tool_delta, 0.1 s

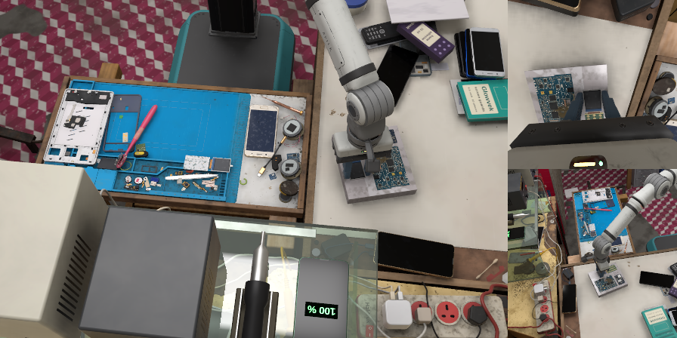R 191 1079 565, 2 99 -10, -99 0 -15, 34. Camera 1115, -3 88 47, 100 3 0

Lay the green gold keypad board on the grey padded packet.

R500500500500500500515
